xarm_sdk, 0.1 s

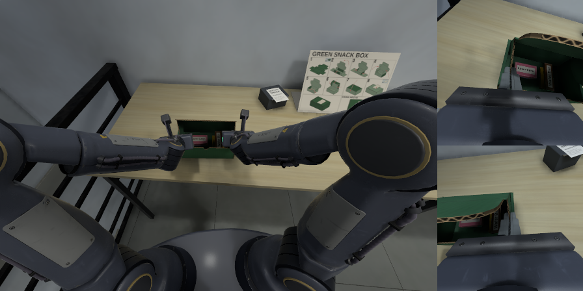R 494 -107 128, 80 -1 -60, -5 -100 -4, 2. L 493 105 127, 80 1 -61, 4 -100 4, 2. Base. Head -5 52. Camera 47 -6 632, 61 -5 -79, -9 -100 0
right.set_servo_cartesian([494.4, -107.2, 127.7, -175.8, -52.7, -6.1])
right.set_gripper_position(13)
left.set_servo_cartesian([493.4, 105.0, 126.9, 175.8, -52.6, 5.9])
left.set_gripper_position(14)
base.move(0.0, 0.0, 0.0)
head.move(-4.9, 51.9)

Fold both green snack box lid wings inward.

right.set_servo_cartesian([490.0, -110.6, 111.7, -176.6, -60.7, -5.0])
right.set_gripper_position(0)
left.set_servo_cartesian([488.6, 107.5, 110.9, 175.9, -60.2, 5.8])
left.set_gripper_position(0)
base.move(-0.1, 0.0, 0.0)
